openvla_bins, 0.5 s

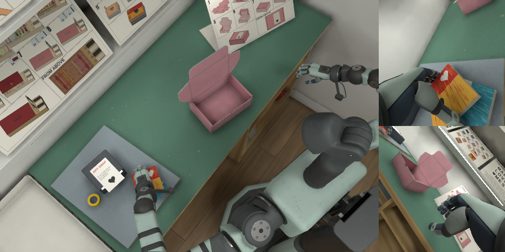R 454 -188 1365, -35 20 92, -84 -51 -21, 32, tips 13 17 104, 17 61 105, 4 62 105, -10 62 102. L -160 213 1316, 3 37 93, 38 86 -36, 81, tips 13 21 98, 17 -95 102, 3 -92 104, -10 -92 101. Base. Camera 2119, -4 -40 -92

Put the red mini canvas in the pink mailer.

128 128 128 128 128 128 101 128 128 128 128 128 128 128 128 128 128 128 128 128 128 128 128 128 128 255 127 104 136 128 136 131 128 131 128 128 127 127 128 128 128
